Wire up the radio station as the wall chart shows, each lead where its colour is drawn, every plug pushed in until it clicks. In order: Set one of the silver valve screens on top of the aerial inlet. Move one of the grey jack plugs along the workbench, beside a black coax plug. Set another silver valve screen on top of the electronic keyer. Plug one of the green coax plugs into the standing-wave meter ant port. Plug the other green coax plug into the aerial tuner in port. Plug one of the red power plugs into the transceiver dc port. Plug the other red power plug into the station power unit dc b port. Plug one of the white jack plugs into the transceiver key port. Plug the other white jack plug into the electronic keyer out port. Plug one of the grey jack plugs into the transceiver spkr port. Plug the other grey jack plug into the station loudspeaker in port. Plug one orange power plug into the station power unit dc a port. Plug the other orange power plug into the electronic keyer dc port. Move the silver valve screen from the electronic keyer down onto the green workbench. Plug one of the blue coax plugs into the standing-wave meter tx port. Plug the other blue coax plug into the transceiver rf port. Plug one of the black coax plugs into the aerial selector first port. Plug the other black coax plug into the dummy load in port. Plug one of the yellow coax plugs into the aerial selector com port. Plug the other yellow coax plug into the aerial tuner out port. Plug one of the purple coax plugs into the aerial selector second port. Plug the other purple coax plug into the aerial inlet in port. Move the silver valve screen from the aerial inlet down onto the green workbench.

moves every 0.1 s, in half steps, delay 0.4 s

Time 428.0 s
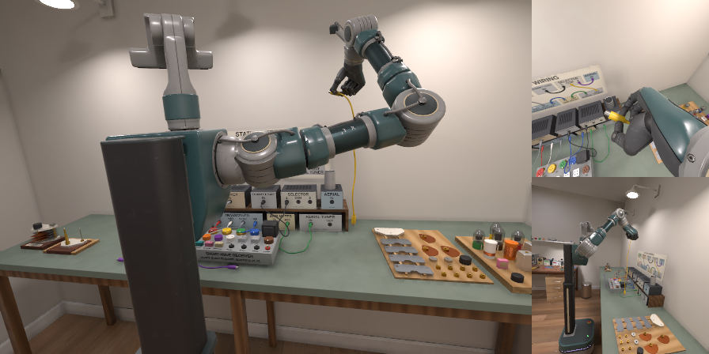C513 R562486481451579537572513568002t519534606i519558607m507545563r490543556l478542551e578506391

R496538590501514503500
R501552587501516503500t502512494i503488492
R507568577499518502500t502515492i503485490e496506528
R512580563499518502500t502517491i504483489e498510523
R513592543497518501500t502520489i504481487e503522510
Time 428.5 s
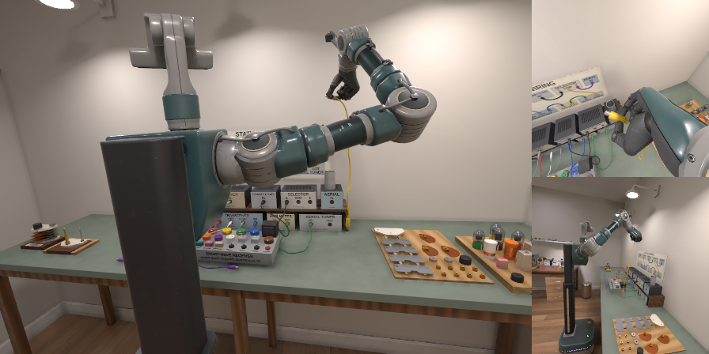C513 R562489494452578539576515564002t519534606i519558607m507545563r490543556l478542551e577504398

R513602524494518500500t503522487i505479485e506526496
R509606503490518499500t502518490i504482488m500500499
R504608489488518498500t502514493i503486491m500501498r500501499l500501499
R495606477486518497500t501510495i502489494m500501499
R488606473485518499500
